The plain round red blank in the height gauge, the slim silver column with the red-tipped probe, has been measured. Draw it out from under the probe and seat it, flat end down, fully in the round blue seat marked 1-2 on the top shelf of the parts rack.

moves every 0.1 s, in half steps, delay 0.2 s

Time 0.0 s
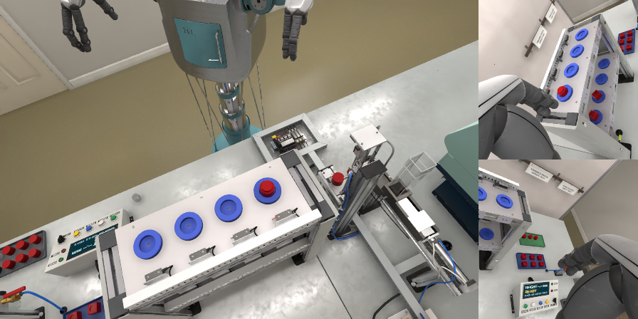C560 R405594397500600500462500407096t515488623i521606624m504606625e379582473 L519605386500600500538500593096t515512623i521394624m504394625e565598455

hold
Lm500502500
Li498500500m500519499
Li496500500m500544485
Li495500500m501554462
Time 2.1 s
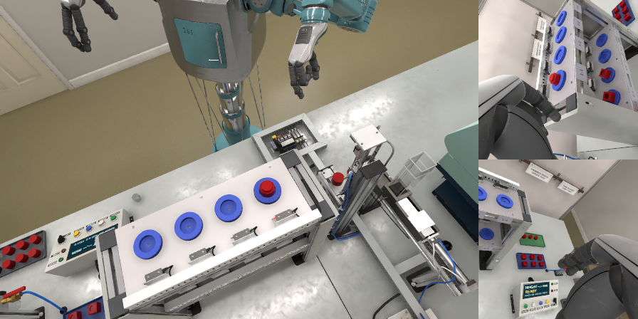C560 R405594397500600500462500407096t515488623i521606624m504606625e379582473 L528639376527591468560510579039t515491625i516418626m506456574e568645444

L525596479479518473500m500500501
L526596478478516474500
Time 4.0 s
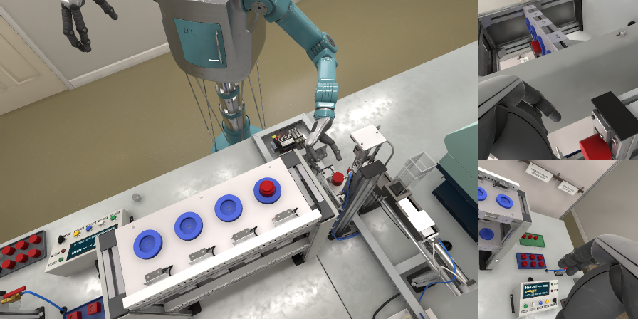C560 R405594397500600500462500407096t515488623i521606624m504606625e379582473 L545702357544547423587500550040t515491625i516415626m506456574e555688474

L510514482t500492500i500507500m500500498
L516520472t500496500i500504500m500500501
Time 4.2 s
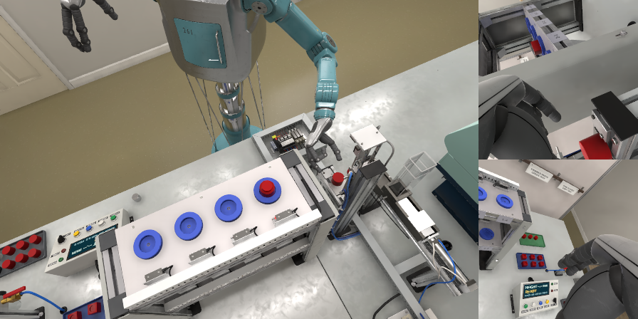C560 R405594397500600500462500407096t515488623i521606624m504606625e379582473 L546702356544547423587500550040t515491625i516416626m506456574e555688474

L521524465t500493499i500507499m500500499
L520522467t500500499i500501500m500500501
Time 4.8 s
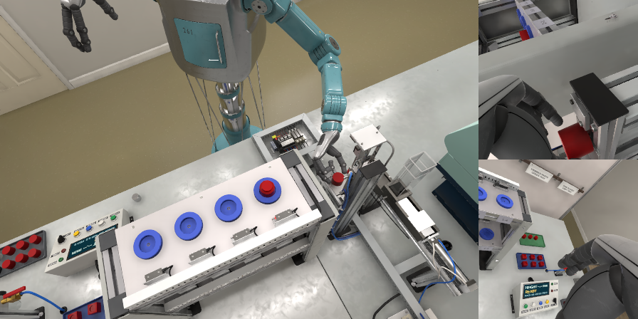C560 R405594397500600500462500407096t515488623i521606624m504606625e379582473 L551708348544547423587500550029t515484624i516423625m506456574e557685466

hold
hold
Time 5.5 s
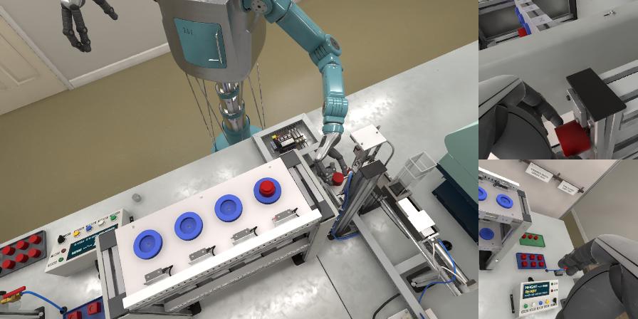C560 R405594397500600500462500407096t515488623i521606624m504606625e379582473 L552708347544547423587500550023t515480624i516427625m506456574e557685466

Lt499497500i499503500m500500501
Lt500495499i500505499m500500501
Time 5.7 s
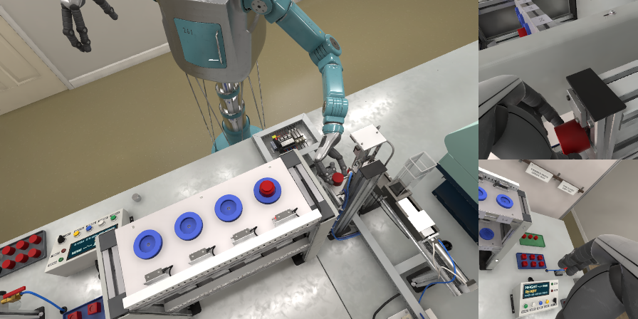C560 R405594397500600500462500407096t515488623i521606624m504606625e379582473 L552708347544547423587500550019t516477624i516429625m506456573e557685466

Lt501485496i502515496m500500497
Lt502476493i503524492
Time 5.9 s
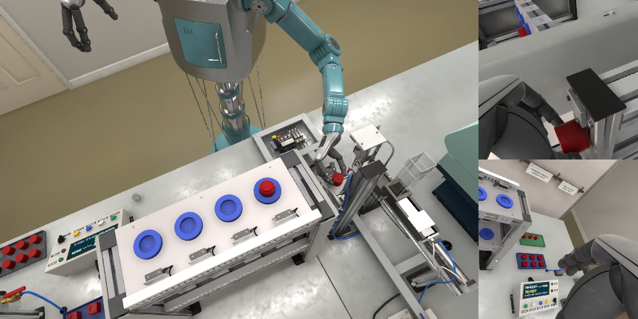C560 R405594397500600500462500407096t515488623i521606624m504606625e379582473 L552708347544547423587500550019t515477624i515429625m506457574e557685466

Li503523493m500500497
Lt502477493i503524492m500500497
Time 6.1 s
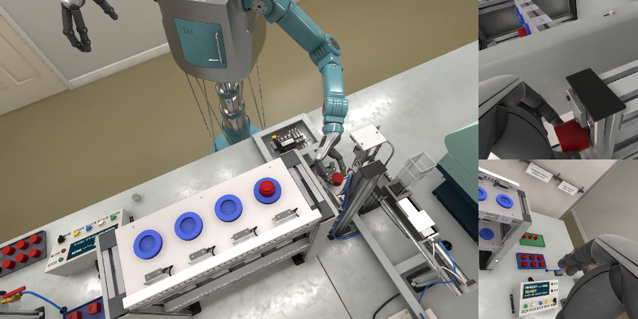C560 R405594397500600500462500407096t515488623i521606624m504606625e379582473 L552708347544547423587500550017t515475624i516430625m506456571e557685466

Li503524493m500500497
Lt502476493m500500497
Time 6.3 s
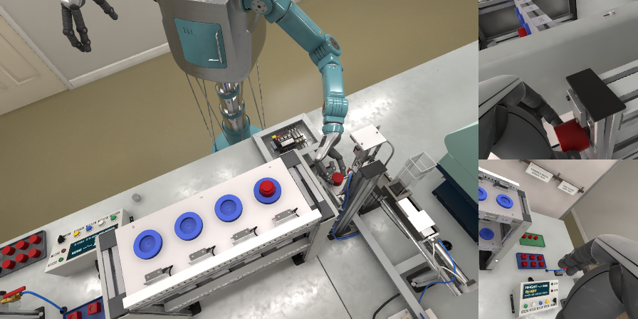C560 R405594397500600500462500407096t515488623i521606624m504606625e379582473 L552708347544547423587500550017t515475624i516431625m506456570e557685466

hold
Lt502478494i504522493m500500497
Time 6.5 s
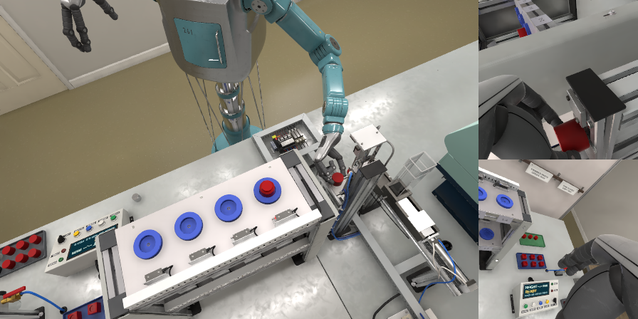C560 R405594397500600500462500407096t515488623i521606624m504606625e379582473 L552708347544547423587500550017t515476624i515431625m506456568e557685466

Lt501481495i503519494m500500497
L500496500t501485496i503515496m500500497
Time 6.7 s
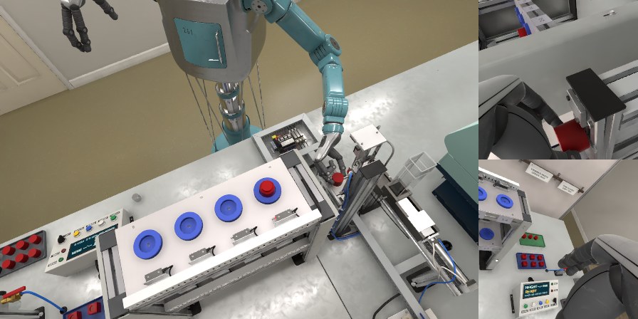C560 R405594397500600500462500407096t515488623i521606624m504606625e379582473 L552708347544547423587500550017t515476624i515431625m506456566e557685466

L500490500t501486497i502514496m500499498
L496480505
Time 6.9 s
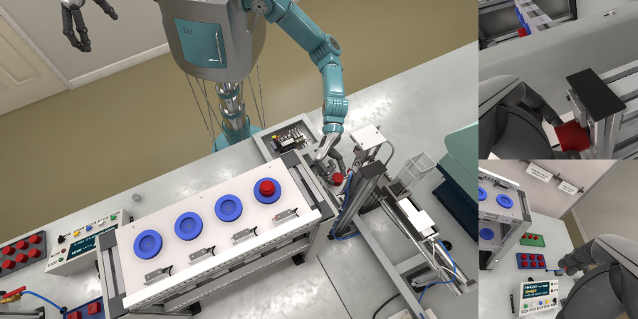C560 R405594397500600500462500407096t515488623i521606624m504606625e379582473 L552708347544547423587500550017t515476624i515431625m506456564e557685466

L489472516t501485496i501515496m500499499
L477470532t501483496i501516496
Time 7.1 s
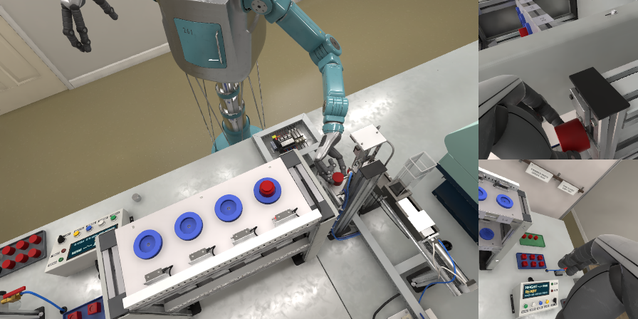C560 R405594397500600500462500407096t515488623i521606624m504606625e379582473 L551706347544547423587500550018t515476624i516431625m506456563e557685466

L467472550
L456470563
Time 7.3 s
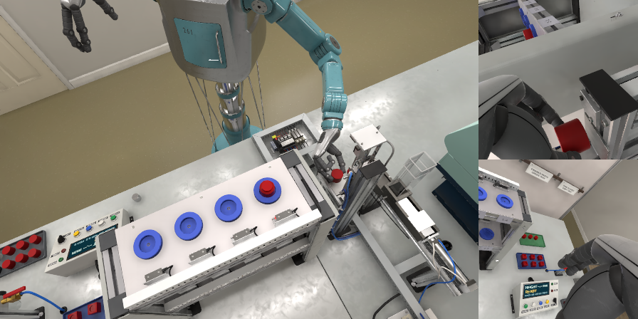C560 R405594397500600500462500407096t515488623i521606624m504606625e379582473 L549703350544547423587500550018t515476624i515431625m506455563e557686468

L444464570e476528551
L434454562500502500500e474526534
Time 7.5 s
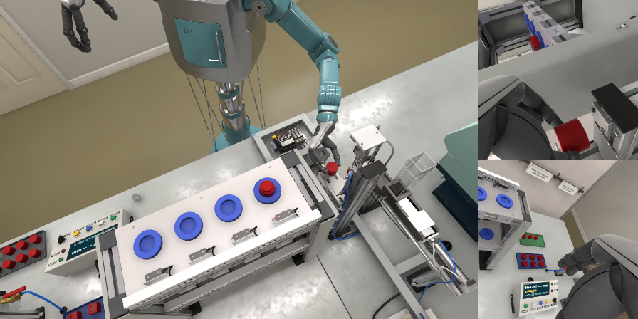C560 R405594397500600500462500407096t515488623i521606624m504606625e379582473 L545700357544547423587500550018t515476624i515431625m506455563e555688474

L427442541500504500500e478520501
L420432514500504500500t501485496i503515496
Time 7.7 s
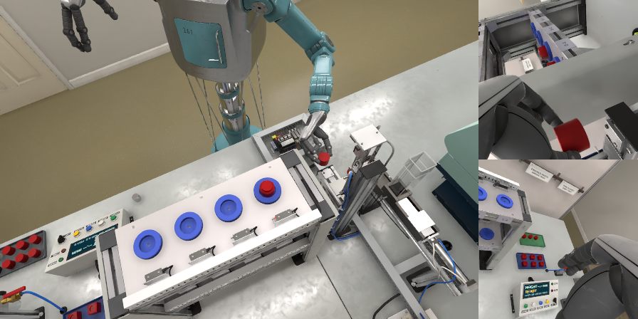C560 R405593397500600500462500407096t515488623i521606624m504606625e379582473 L538695364543547423587500549018t515476624i515431625m506455563e553691478

L419428492500504500500
L422426478500504500500
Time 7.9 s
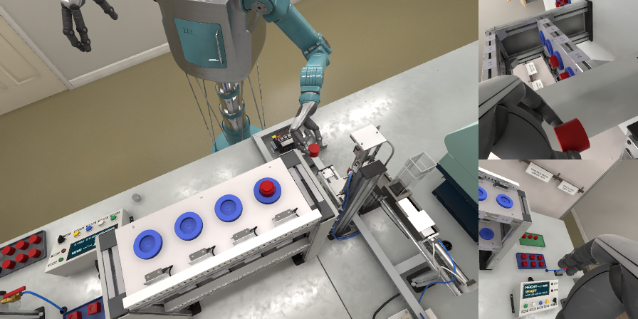C560 R405594397500600500462500407096t515488623i521606624m504606625e379582473 L529688366542547422588500548018t515476624i515431625m506455563e551692475

L423426471500504500500
L425428470500504500500
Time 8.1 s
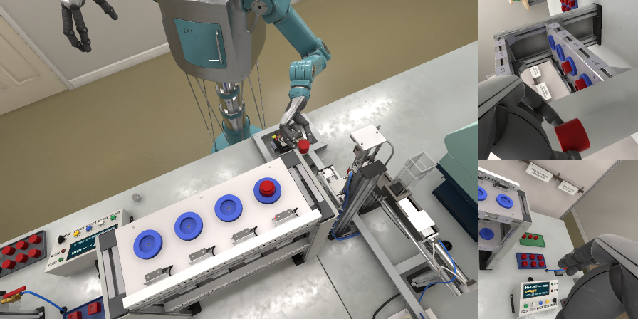C560 R405594397500600500462500407096t515488623i521606624m504606625e379582473 L521681364541547422588500547018t515476624i516431625m506455563e550692467

L425428467500506500500t501484496i502516495e474472400
L425428467500506500500e465468400
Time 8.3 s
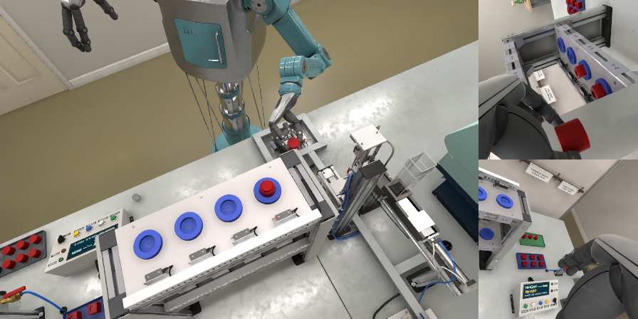C560 R405593397500600500462500407096t515488623i521606624m504606625e379582473 L513673361541547421589500546018t515476624i516431625m506455563e548689456

L425426467500506500500e457464402
L426426469t501481495i502518495
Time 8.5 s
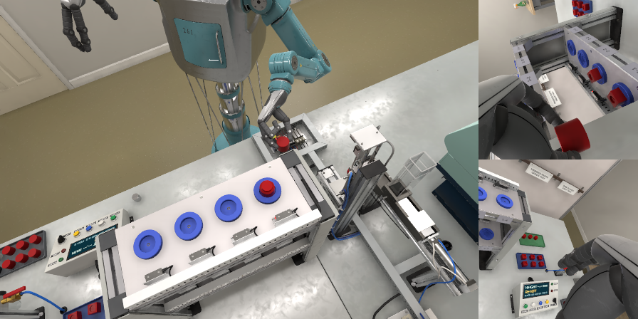C560 R405593397500600500462500407096t515488623i521606624m504606625e379582473 L505665357539547421590500544018t515476624i516431625m506455563e544686445

L425426467501504502500t501479494i502520494
L426430460499506503500i502521494
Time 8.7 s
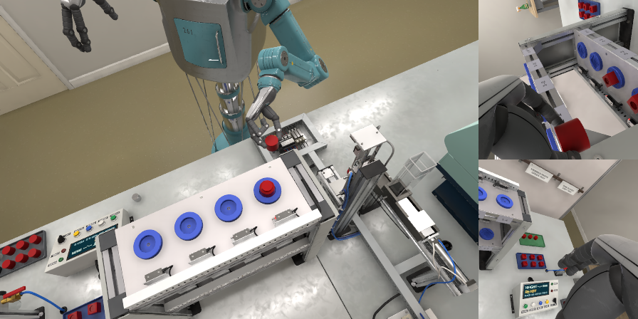C560 R405594397500600500462500407096t515488623i521606624m504606625e379582473 L497658354538547420590499543018t515476624i516431625m506455563e539682435

L430436451498506501500t502479494
L437446435498506501500
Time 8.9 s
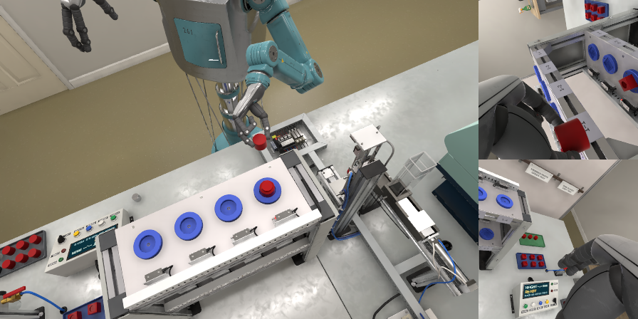C560 R405594397500600500462500407096t515488623i521606624m504606625e379582473 L489650350537547420591500542018t515476624i516431625m506455563e532677426

L446456420498506501500
L459470406500506500500t502481495i502519494
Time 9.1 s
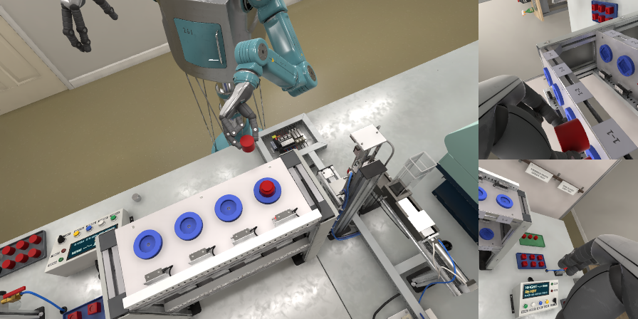C560 R405594397500600500462500407096t515488623i521606624m504606625e379582473 L483644343535547419592500540017t515476624i516431625m506455563e525671420

L470484397t502482496i502518495
L478496399498504501500t502483496i502517495
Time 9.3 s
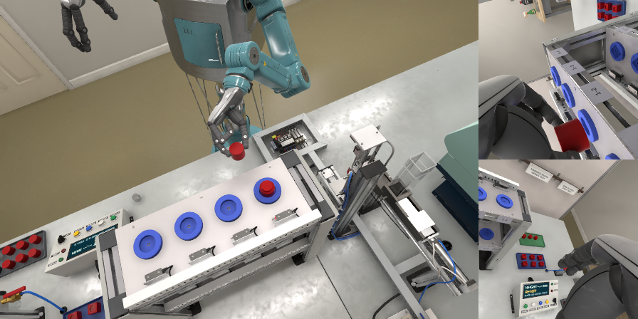C560 R405594397500600500462500407096t515488623i521606624m504606625e379582473 L478641334534548419592499539018t515476624i515431625m506455563e519666415

L484500405t501484496i502516496
L487506415498504501500i502515496
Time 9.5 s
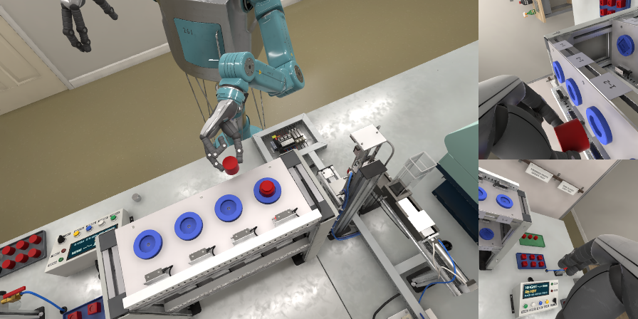C560 R405594397500600500462500407096t515488623i521606624m504606625e379582473 L475640323534548419593499538018t515476624i515431625m506455563e514661412

L491514429t501485496
L494524450i502514496
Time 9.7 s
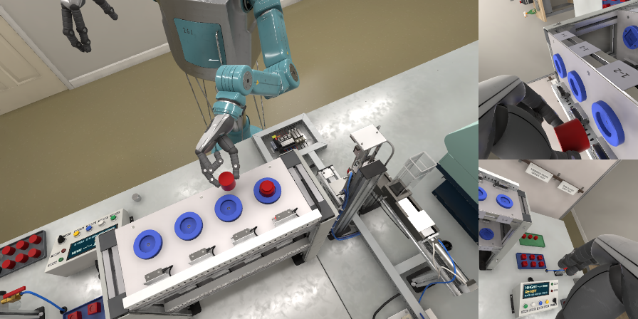C560 R405594397500600500462500407096t515488623i521606624m504606625e379582473 L474640314533548418593499537018t515476624i515431625m506455563e510656409

L495532473
L500530488
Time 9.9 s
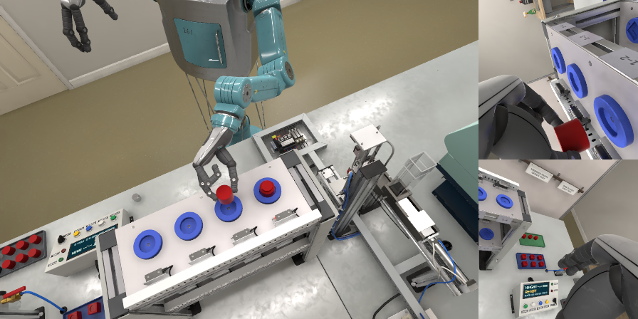C560 R405594397500600500462500407096t515488623i521606624m504606625e379582473 L473642308532548418593499536018t515476624i515431625m506455563e508654409

L501522497t501484496i502517496
Lt501482495i503518495
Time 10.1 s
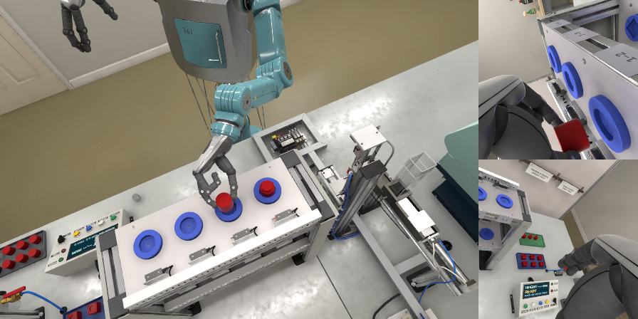C560 R405594397500600500462500407096t515488623i521606624m504606625e379582473 L473646307532547418593500536018t515476624i515431625m506455563e507655409

L500504500
hold
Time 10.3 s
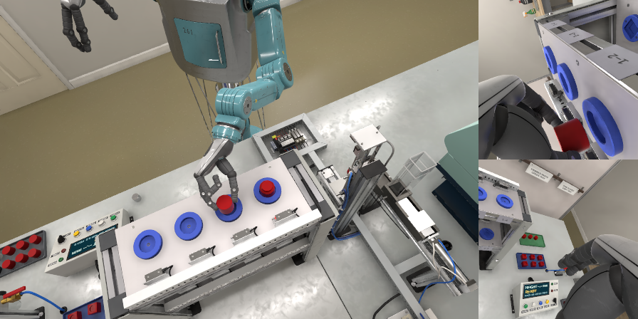C560 R405594397500600500462500407096t515488623i521606624m504606625e379582473 L473647307532547418593500536018t515476624i515431625m506455563e507656409

Lt501483496
hold
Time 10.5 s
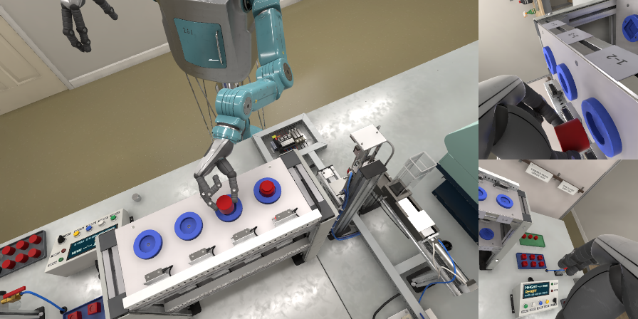C560 R405594397500600500462500407096t515488623i521606624m504606625e379582473 L473647307532547418593500536018t515476624i516431625m506455563e507656409

L501502502
L503504505499500503500
L504508507500500504500
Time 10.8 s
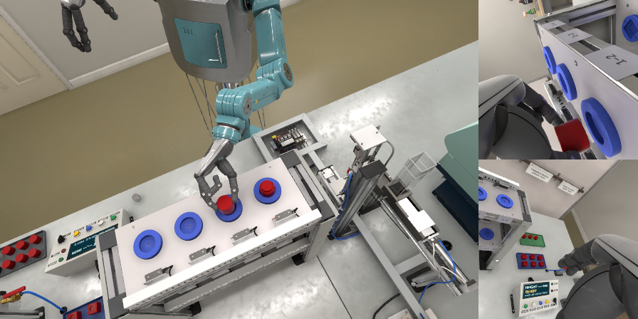C560 R405594397500600500462500407096t515488623i521606624m504606625e379582473 L473647307532547418593500536018t515476624i516431625m506455563e508656409

L503508505500500504500
L501510502
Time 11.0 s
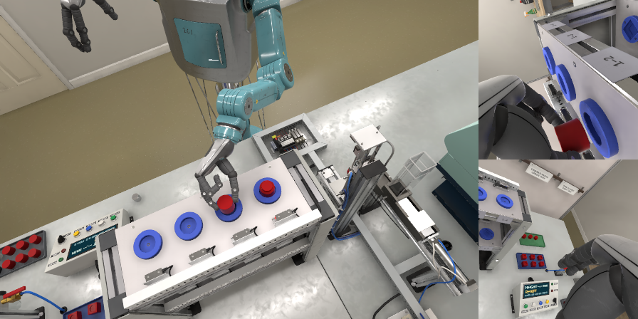C560 R405594397500600500462500407096t515488623i521606624m504606625e379582473 L473648307531548418593501536018t515476624i516431625m506455563e508657410

L500508500
L500508500
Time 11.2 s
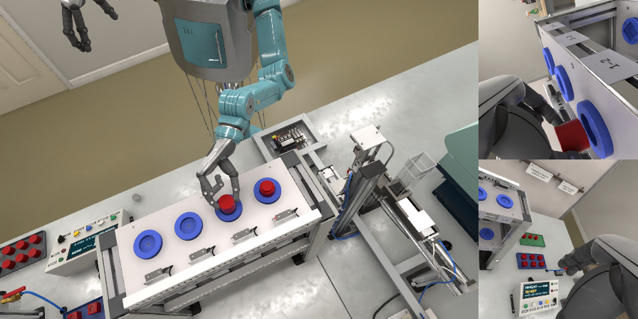C560 R405594397500600500462500407096t515488623i521606624m504606625e379582473 L473649308531548418593502536018t515476624i516431625m506455563e509658410

L500510500
L500512500
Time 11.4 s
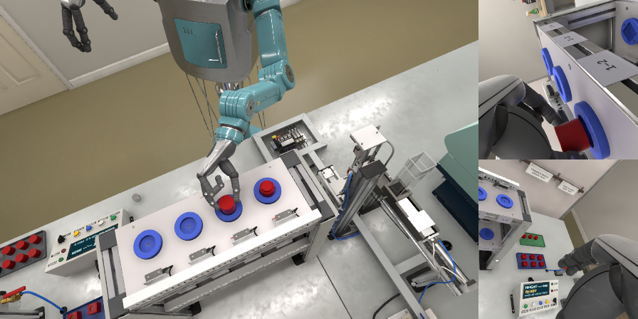C560 R405594397500600500462500407096t515488623i521606624m504606625e379582473 L473650308531548418593502536018t515476624i516431625m506455563e509659410

L500512500
L500510500
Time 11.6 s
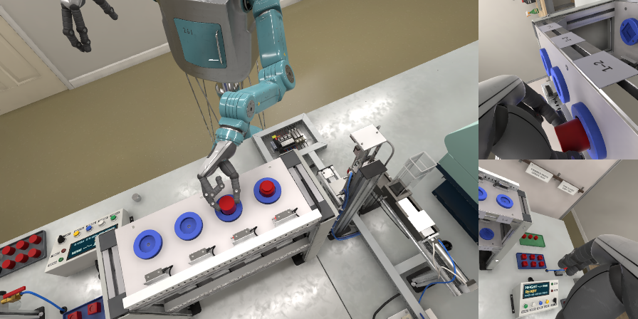C560 R405594397500600500462500407096t515488623i521606624m504606625e379582473 L473651308531548418593502536018t515476624i516431625m506455563e509660410

L500506500
hold
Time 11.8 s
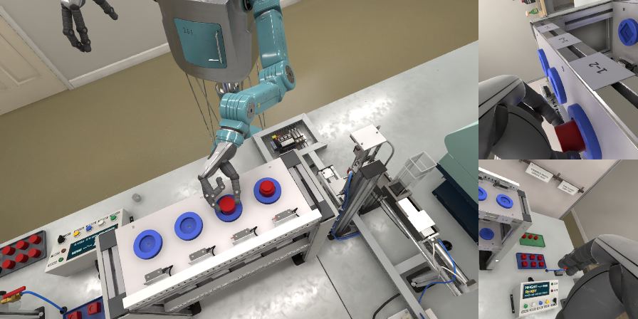C560 R405594397500600500462500407096t515488623i521606624m504606625e379582473 L473652308531548418593502536018t515476624i516431625m506455563e509660411

hold
Lt501491498i500509498
Lt501500500i500501500
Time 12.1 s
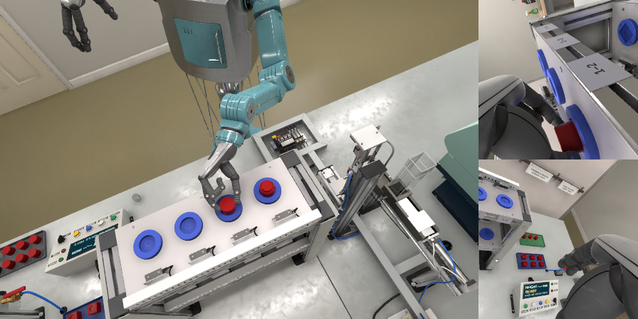C560 R405594397500600500462500407096t515488623i521606624m504606625e379582473 L473652308531548418593502536018t515476624i516431625m506455563e509660411

Lt500501500i500499500
Lt500501500i501499500
Lt500502500i500498500
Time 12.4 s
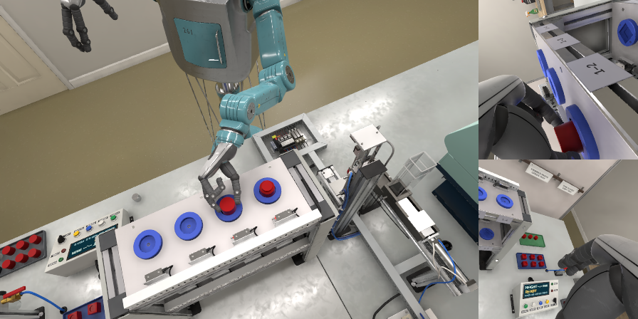C560 R405594397500600500462500407096t515488623i521606624m504606625e379582473 L473652308531548418593502536021t514478624i516429625m506455563e509660411

Lt500502500i500498500
Lt501506500i500494500m500501504
Lm500501506
Lm500500506
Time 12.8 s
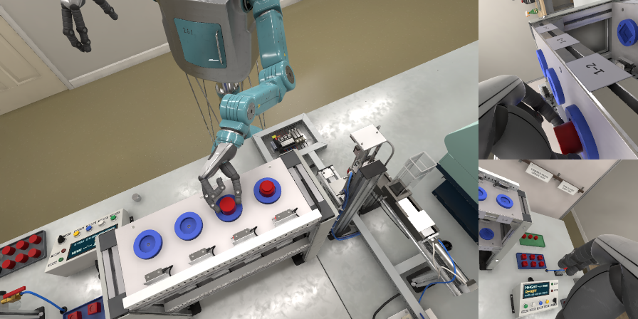C560 R405594397500600500462500407096t515488623i521606624m504606625e379582473 L473652308531548418593502536023t514479624i516427625m506455563e509660411

Li499499500m500500506
L498496504i499499500m500500505
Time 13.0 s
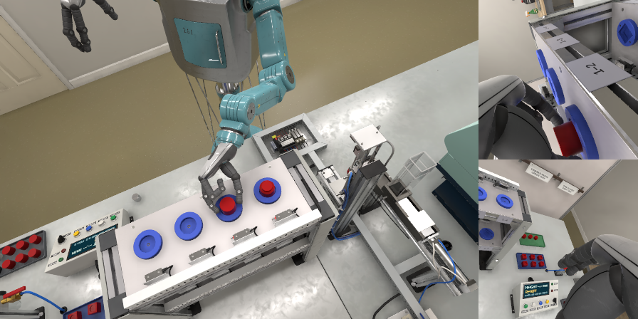C560 R405594397500600500462500407096t515488623i521606624m504606625e379582473 L473652308531548418593502536029t515483624i516423625m506456567e509660411

L494490510m500500504e494506501
L492480521t500502500i500498500m500500502
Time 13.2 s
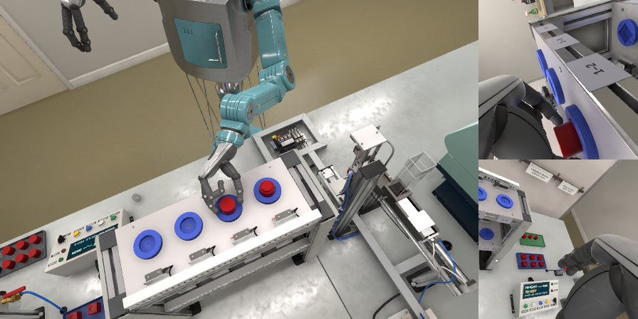C560 R405594397500600500462500407096t515488623i521606624m504606625e379582473 L473652308531548418593502536030t515484624i515422625m506456571e509660411

L486470536
L480462553t500504500i500497500
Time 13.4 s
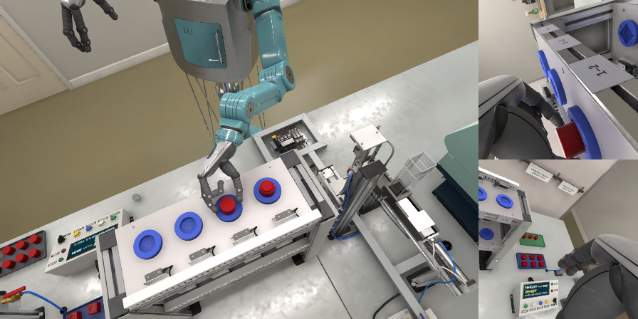C560 R405594397500600500462500407096t515488623i521606624m504606625e379582473 L472651309531548418593502536030t515484624i515422625m506456573e509661411

L473462569
L472462574t500504500i500496500
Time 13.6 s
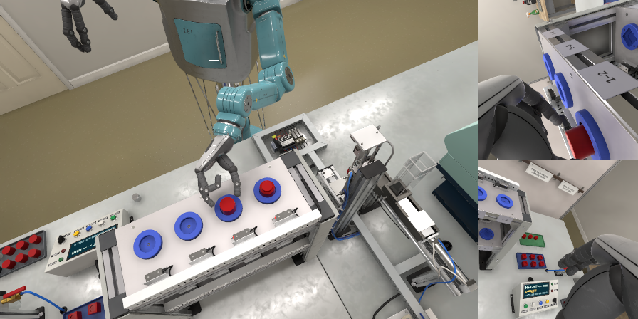C560 R405594397500600500462500407096t515488623i521606624m504606625e379582473 L471647314531548418593502536032t515486624i515421625m506456574e509662411

L472464572
L477472560t500502500
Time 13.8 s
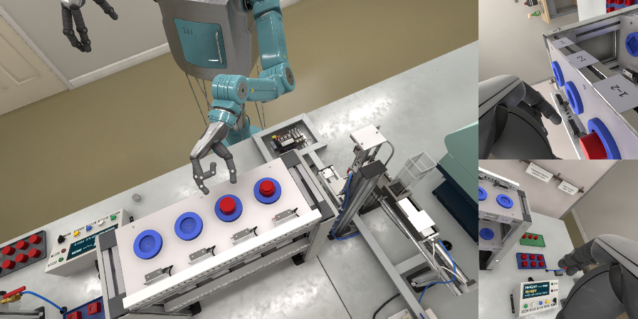C560 R405594397500600500462500407096t515488623i521606624m504606625e379582473 L468643321531548418593502536035t515488624i515419625m506456574e509663412

L481480543i500499500
L489488525
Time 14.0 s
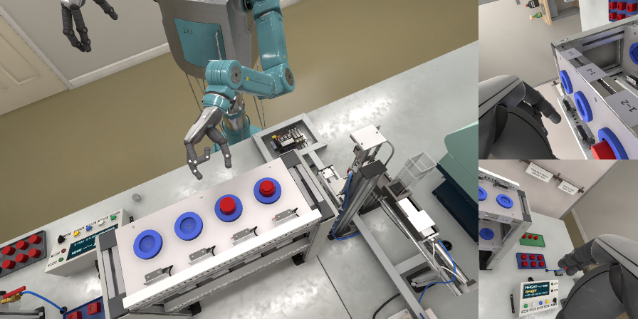C560 R405594397500600500462500407096t515488623i521606624m504606625e379582473 L465639330531548418593503536038t515490624i515417625m506456574e509664412

L495496512
L499500503
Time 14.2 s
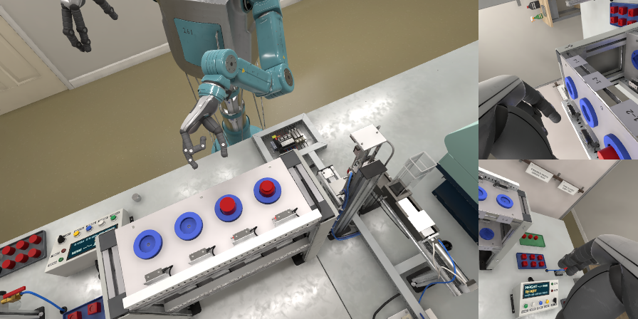C560 R405594397500600500462500407096t515488623i521606624m504606625e379582473 L464638333531548418593502536039t515490624i515416625m506456574e508664412

hold
hold
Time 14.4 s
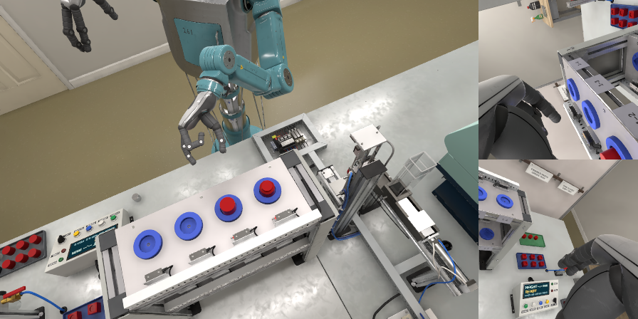C560 R405594397500600500462500407096t515488623i521606624m504606625e379582473 L463637333531548418593502536039t515490624i515416625m506456574e508664412

hold
hold
